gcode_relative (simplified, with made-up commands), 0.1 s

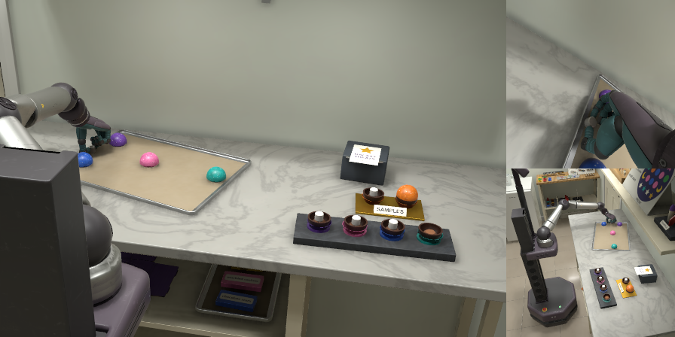R 729 259 6, 0 0 -100, 95 -31 0, 8, tips 17 30 106, 18 63 108, 6 43 74, -10 41 66, -22 39 60. Base. Camera -783 -416 763, 89 12 -45, 15 -99 4

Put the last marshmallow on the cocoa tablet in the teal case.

G91 G1 X0.0 Y0.0 Z0.0 A0.0 B0.0 C0.0 S7.0
M100 (thumb) -1.0 -3.0 0.1
M100 (index) -0.9 3.3 0.1
